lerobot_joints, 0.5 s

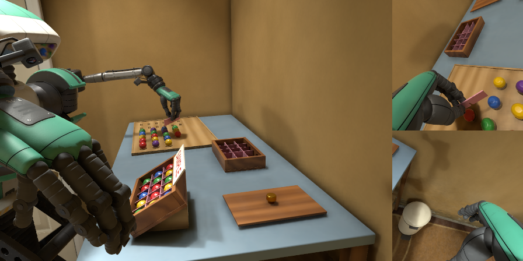R joints 114 82 -75 108 -97 81 -154, 519 -377 216, 0 0 -100, 100 0 0, 96, tips 15 -12 123, 21 106 124, 4 106 125, -13 107 122, -28 104 102. L joints 94 124 -78 110 118 -59 -37, 355 533 105, 5 0 -100, -95 32 -5, 0, tips 15 -41 125, 24 -54 126, 7 -54 125, -10 -42 56, -22 -41 51. Torso joints 171. Base. Camera 700 -593 377, -20 94 -28, 98 19 -5
{"right_j1.pos": 114.3, "right_j2.pos": 81.9, "right_j3.pos": -75.4, "right_j4.pos": 107.7, "right_j5.pos": -96.6, "right_j6.pos": 81.0, "right_j7.pos": -154.2, "right_grip.pos": 100, "right_thumb_x.pos": 15.0, "right_thumb_y.pos": -12.1, "right_thumb_z.pos": 123.1, "right_index_x.pos": 21.1, "right_index_y.pos": 105.7, "right_index_z.pos": 124.2, "right_middle_x.pos": 4.0, "right_middle_y.pos": 106.4, "right_middle_z.pos": 125.3, "right_ring_x.pos": -12.5, "right_ring_y.pos": 106.7, "right_ring_z.pos": 121.6, "right_little_x.pos": -28.1, "right_little_y.pos": 104.4, "right_little_z.pos": 102.2, "left_j1.pos": 93.7, "left_j2.pos": 123.6, "left_j3.pos": -78.0, "left_j4.pos": 110.4, "left_j5.pos": 118.2, "left_j6.pos": -58.7, "left_j7.pos": -37.4, "left_grip.pos": 0, "left_thumb_x.pos": 14.9, "left_thumb_y.pos": -41.2, "left_thumb_z.pos": 124.5, "left_index_x.pos": 23.7, "left_index_y.pos": -53.5, "left_index_z.pos": 125.6, "left_middle_x.pos": 6.8, "left_middle_y.pos": -54.0, "left_middle_z.pos": 125.0, "left_ring_x.pos": -9.7, "left_ring_y.pos": -41.6, "left_ring_z.pos": 56.4, "left_little_x.pos": -21.7, "left_little_y.pos": -41.0, "left_little_z.pos": 51.3, "t1.pos": 170.7, "forward.pos": 0.0, "left.pos": 0.0, "turn_left.pos": 0.0}

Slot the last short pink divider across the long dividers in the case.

{"right_j1.pos": 114.3, "right_j2.pos": 81.9, "right_j3.pos": -75.4, "right_j4.pos": 107.7, "right_j5.pos": -96.6, "right_j6.pos": 81.0, "right_j7.pos": -154.2, "right_grip.pos": 100, "right_thumb_x.pos": 14.9, "right_thumb_y.pos": -12.0, "right_thumb_z.pos": 123.1, "right_index_x.pos": 21.1, "right_index_y.pos": 105.6, "right_index_z.pos": 124.2, "right_middle_x.pos": 3.9, "right_middle_y.pos": 106.3, "right_middle_z.pos": 125.3, "right_ring_x.pos": -12.6, "right_ring_y.pos": 106.7, "right_ring_z.pos": 121.6, "right_little_x.pos": -28.2, "right_little_y.pos": 104.3, "right_little_z.pos": 102.2, "left_j1.pos": 91.9, "left_j2.pos": 103.0, "left_j3.pos": -74.4, "left_j4.pos": 105.3, "left_j5.pos": 117.1, "left_j6.pos": -59.5, "left_j7.pos": -39.7, "left_grip.pos": 0, "left_thumb_x.pos": 16.0, "left_thumb_y.pos": -51.7, "left_thumb_z.pos": 121.1, "left_index_x.pos": 22.5, "left_index_y.pos": -48.2, "left_index_z.pos": 123.7, "left_middle_x.pos": 6.2, "left_middle_y.pos": -48.6, "left_middle_z.pos": 122.5, "left_ring_x.pos": -10.6, "left_ring_y.pos": -43.1, "left_ring_z.pos": 55.8, "left_little_x.pos": -21.3, "left_little_y.pos": -40.9, "left_little_z.pos": 51.4, "t1.pos": 170.7, "forward.pos": 0.0, "left.pos": 0.0, "turn_left.pos": 0.0}
